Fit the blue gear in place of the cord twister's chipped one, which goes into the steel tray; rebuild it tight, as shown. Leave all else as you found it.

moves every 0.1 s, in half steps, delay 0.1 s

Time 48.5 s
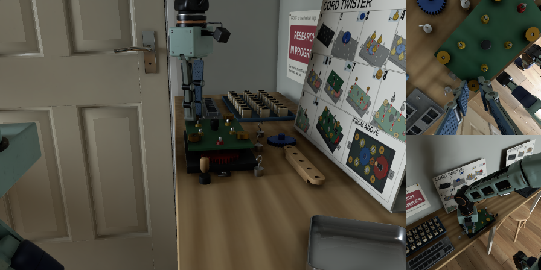C518 R491550452500600500466500406022e429434411

R498500498500388500500
R498500498500390502500
R498500498500388500500
R498500498500388500500
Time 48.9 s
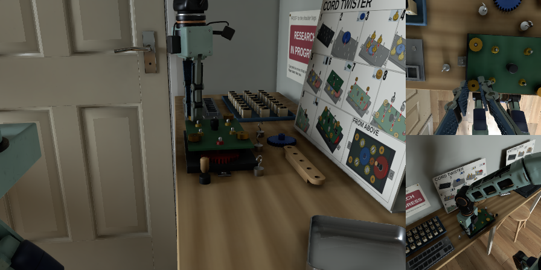C518 R491550452500600500548500412022e431434407

R498500498500390500500
R498500498500388500500
R498500498500388500500
R498500496500390500500
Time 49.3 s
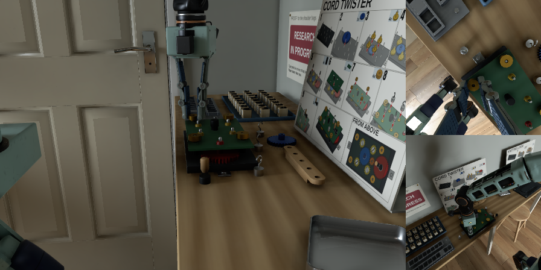C518 R491550452500600500598500479022e433435403

R498500496500390500500
R498500496500392500500
R498500498500390500500e521510470
R498500498502390500500
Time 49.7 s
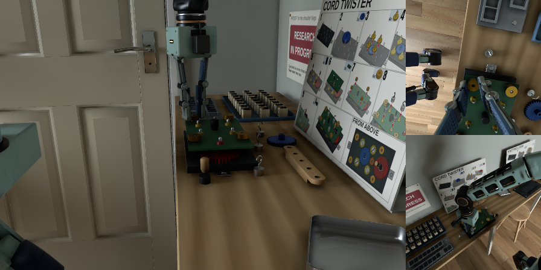C518 R491550452500600500581500558022e436437399

R498500498502390500500
R498500498502392500500
R498500498500428500500
R498500498500472500500
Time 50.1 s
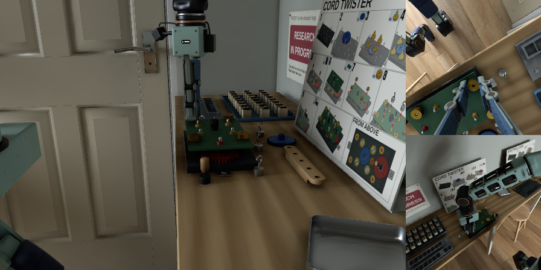C518 R491550452500600500511500599022e441439392

hold
hold
R498500498500500502512
hold
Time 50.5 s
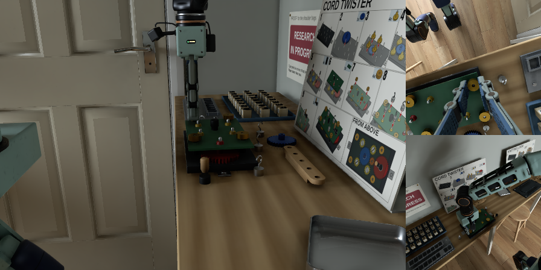C518 R491550452500600500498500600022e442440391

R500500498500502500500
hold
R500500500500518500500
R500500500500560500500
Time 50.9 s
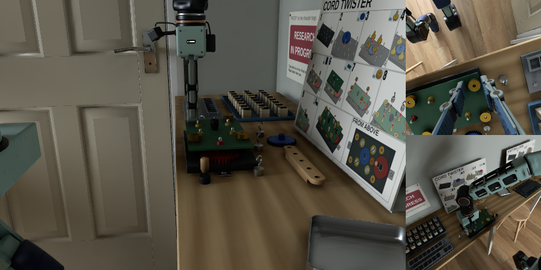C518 R491550452500600500498500600034e442440391

R500500502500596500500
R500500502500610500500
R500500500498612500500
R500500500498610500500
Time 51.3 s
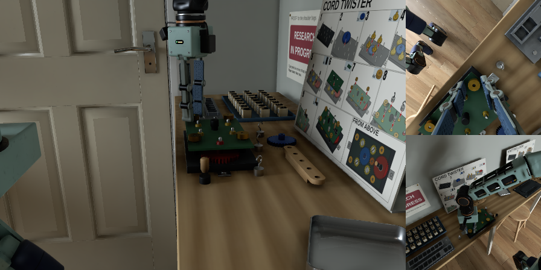C518 R491550452500600500558500582034e438437396

R500500500500610500500
R500500500500610500500
R500500500500612500500
R502500500498610500500
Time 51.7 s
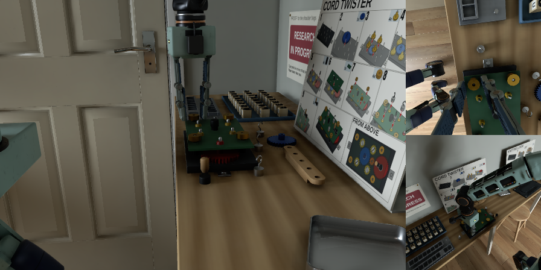C518 R491550452500600500599500511034e434435402

R500500498498608502500
R500500500500610502500
R500498500500610500500
R500498500498610500500
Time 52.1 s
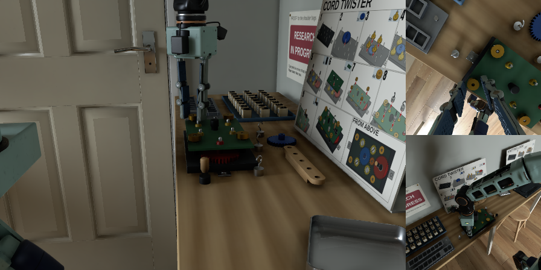C518 R491550452500600500574500433034e432434406

R500500500498612500500
R500502500500612500500
R500500500500612500500
R500500500500612500500
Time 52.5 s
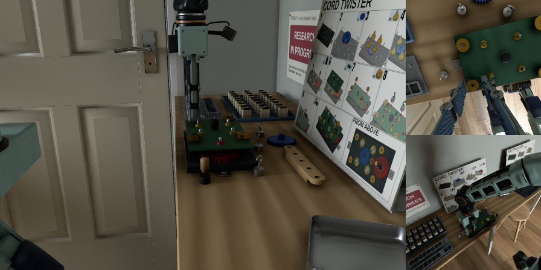C518 R491550452500600500500500400034e429434410

R500500502500610500500
R500500500500610500500
R500500500500608500500
R500500500498610502500e497502508
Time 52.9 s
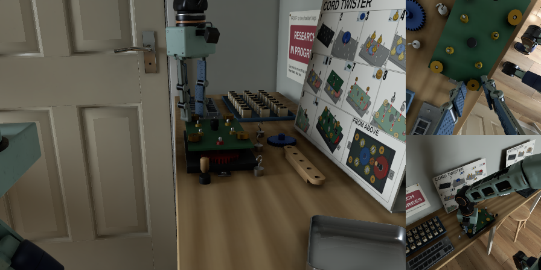C518 R491550452500600500424500434034e427433413

R500500500498610502500
R502500500500610500500
R500498500500610500500
R500500500500612500500
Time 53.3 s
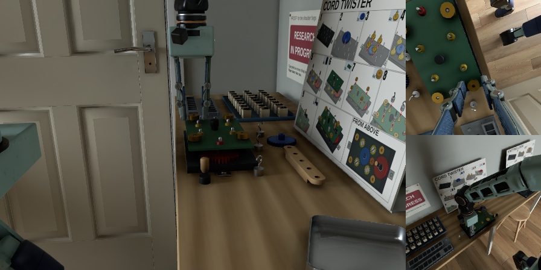C518 R491550452500600500401500512034e426434416

R500500500500594500479
R500500500500550500500
hold
hold
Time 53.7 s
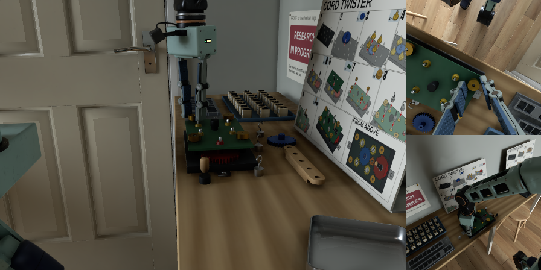C518 R491550452500600500428500569026e424433418

R502500500498500500500
hold
R502500500500482500500
R502500500500438500500
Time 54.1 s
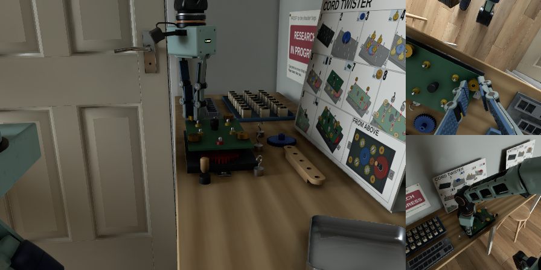C518 R491550452500600500428500570022e424434418

R502500500500404498500
R500500500502390498500
R500500500502390500500
R500500500500390500500
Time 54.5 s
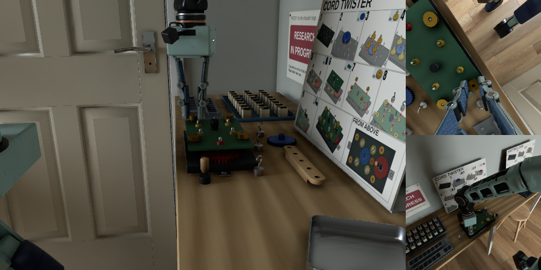C518 R491550452500600500401500515022e425433416

R500500500500388500500
R500500500502388500500
R500500500502390500500
R498500500502390500500
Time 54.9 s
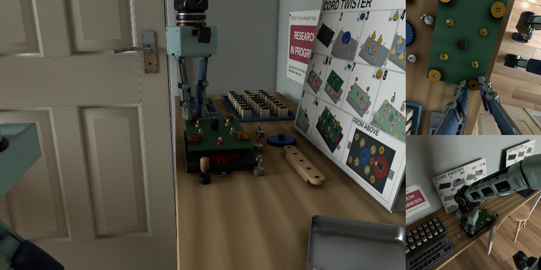C518 R491550452500600500423500436022e427434413

R498500498502390500500
R498500498502386500500
R498500498500390500500
R498500498500390500500e512502479
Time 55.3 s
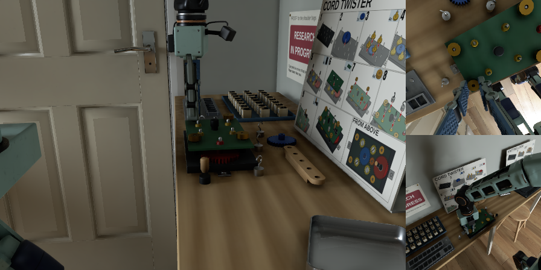C518 R491550452500600500498500400022e429434410

R498500498502390500500
R498500498502390500500
R498500498500390500500
R498500498500390500500
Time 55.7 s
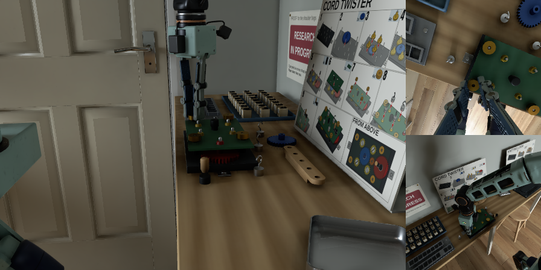C518 R491550452500600500573500432022e431434406

R498500496500390500500
R498500496500388500500
R498500496500388500500
R498500496500390500500
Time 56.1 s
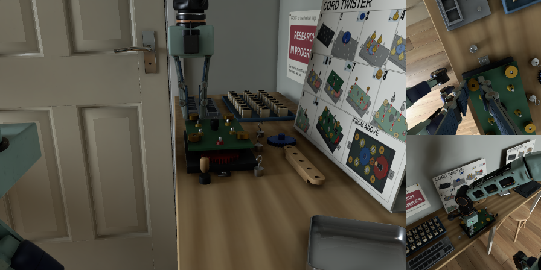C518 R491549452500600500600500510022e434435402

R498500496500388500500
R498500498502388500500e521512468
R498500498502388500500
R498500498502390500500
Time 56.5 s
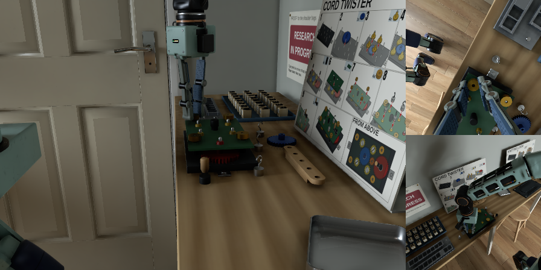C518 R491549452500600500559500581022e438437396

R498500498500406500500
R500500498500450500500
hold
hold
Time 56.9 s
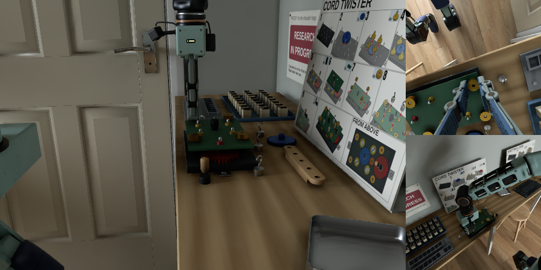C518 R491549452500600500499500600022e441440392

R498500498500500500512
hold
hold
hold
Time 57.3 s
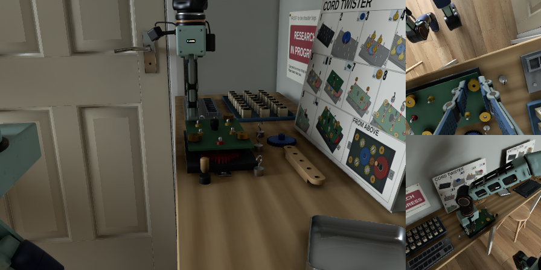C518 R491549452500600499498501600030e441440391

R500500500500504500500
R500500500500538500500
R500502502500584500500
R500500502500606500500
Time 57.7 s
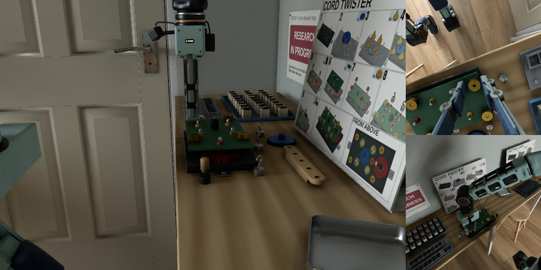C518 R491549452500600500510500599034e441439392

R502500500500612500500
R502500498500612500500
R500500500498612502500
R500498500498614500500
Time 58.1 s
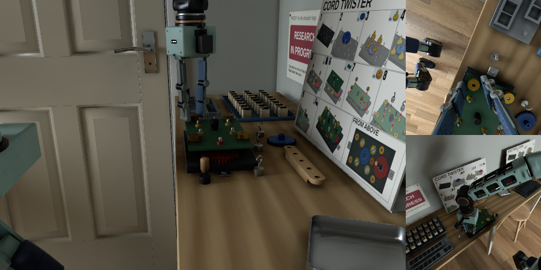C518 R491550452500600500580500559034e436436398

R500500500498610500500
R500500500500612500500
R502500500500612500500
R500500500500612500500
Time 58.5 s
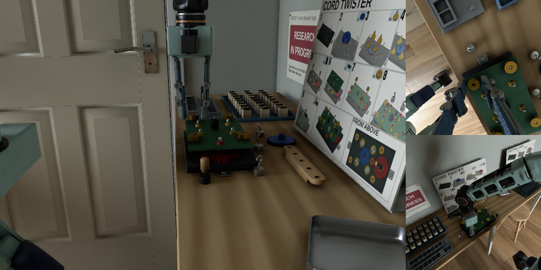C518 R491550452500600500598500478034e433435404

R500500500500612500500
R500500500498614500500
R500500500498614502500
R500500500500612502500
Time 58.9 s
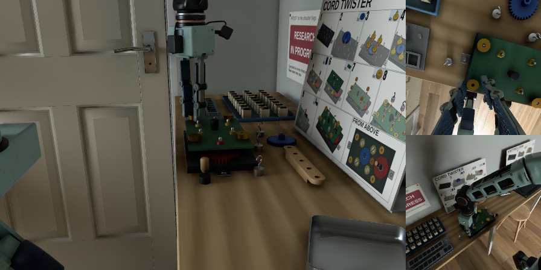C518 R491550452500600500547500412034e430434408

R500500500500610500500
R500500500500612500500
R500500500498614500500
R500500500498612500500
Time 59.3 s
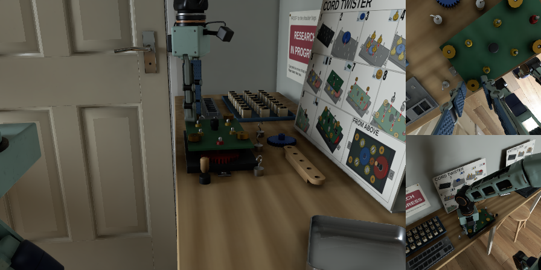C518 R491550452500600500464500407034e428434411

R500500500500612500500
R500498500500612500500e495498507
R500498500500608500479
R502500500500572500500
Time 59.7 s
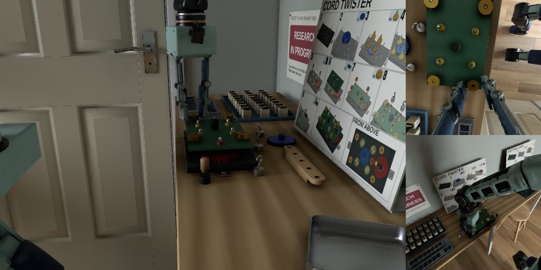C518 R491549452500600500406500467034e426433414

R500502500500530500500
hold
R500500500
hold
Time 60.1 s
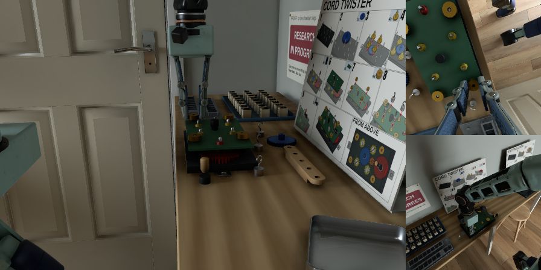C518 R491549452500600500400500499022e426433415

R500500500500496500500
R500500500500460500500
R500500500500414500500
R500500500500392500500
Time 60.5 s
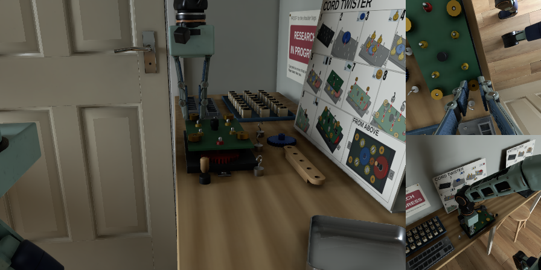C518 R491549452500600500401500486022e426433415

R500500500500386500500
R498500500500384500500
R498500500502388500500
R498500498502386500500
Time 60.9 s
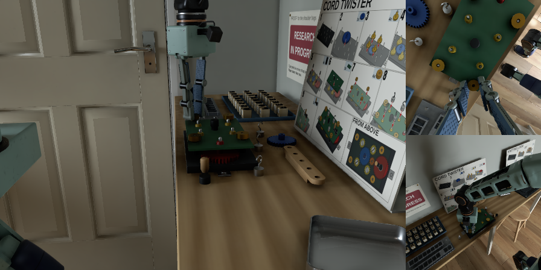C518 R491549452500600500444500417022e428434412

R498500498502386500500
R498500498500386500500
R498500498500386500500
R498500498502386500500
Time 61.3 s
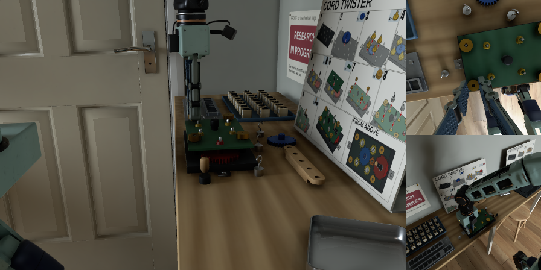C518 R491549452500600500527500404022e430434409

R498500498500386500500
R498500498500386500500
R498500496500386500500e516506474
R498500496500386500500
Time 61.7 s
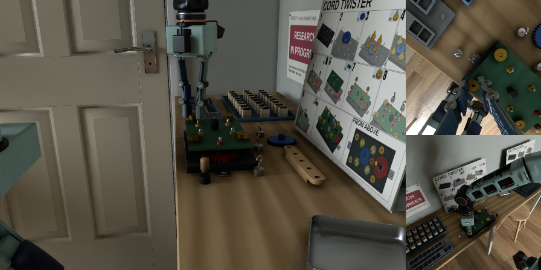C518 R491549452500600500591500459022e432435405

R498502496500388500500
R498502496500386500500
R498502496500386500500
R498502496502386500500
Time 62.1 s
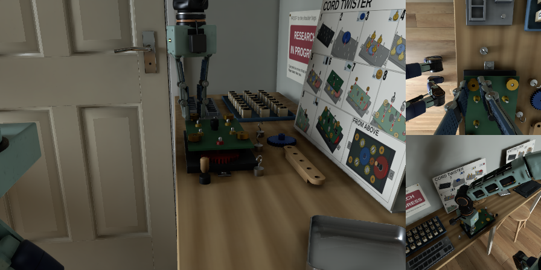C518 R491549452500600500590500543022e436436400

R500502498502388500500
R500502498500386500500
R500500498500388500500
R500496498500424500500
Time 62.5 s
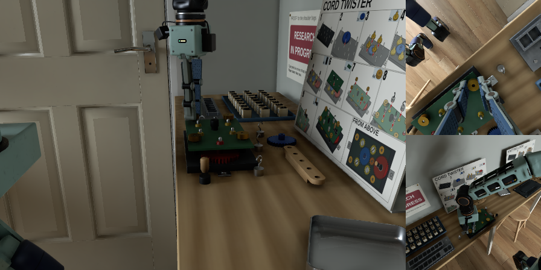C518 R491549452500600500525500597022e439438394

R500492498500472500500
R498492500
R500496500
R500498500
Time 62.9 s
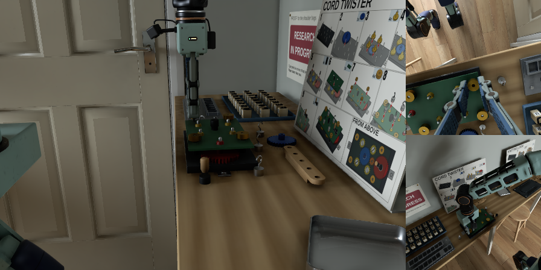C518 R491548452500600500491500600022e441439391

hold
R500498500500502500500
R502488502500522500500
R504472504500548500500
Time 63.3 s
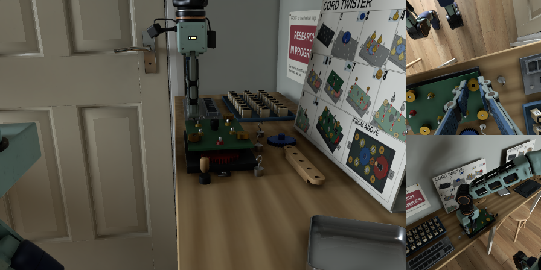C518 R491548452500600500494500600022e441439391

R511472511500576500500
R520484518498596500500
R529494525498602500500
R531498529500606500500
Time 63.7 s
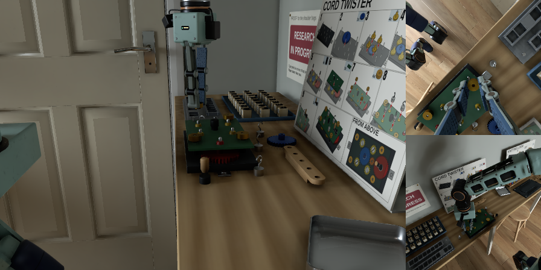C518 R495543455500600500553500585022e438437396

R531500531500606500500
R531500531500606500500
R531500531500606500500
R533500529500606498500
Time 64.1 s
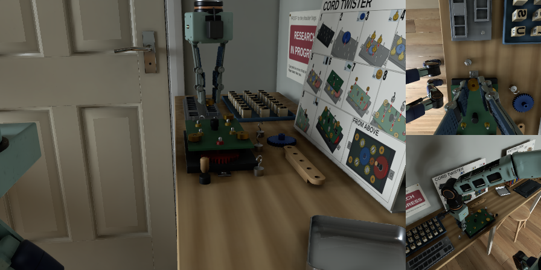C518 R501543462499600500598500520022e442440405

R531502527500604500500
R529504527500606500500
R524510524498604500500e513516531
R520514518498604500500
